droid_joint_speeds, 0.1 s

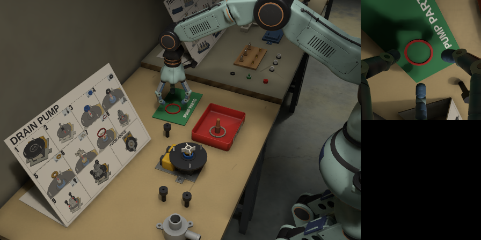R joints -11 49 66 -2 57 -115, 605 127 64, 0 0 -100, -60 80 0, 69, tips 0 -43 146, 37 21 146, -37 21 146. Torso joints 272. Base. Camera -73 1094 976, 42 -63 -65, -83 -56 1

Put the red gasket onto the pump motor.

[0.02, 0.07, 0.00, 0.00, -0.07, -0.02, 0.51, 0.000, 0.000, 0.000, 0.000, 0.000, 0.000, 0.000, 0.000, 0.000, 0.000, 0.000, 0.000, 0.00]
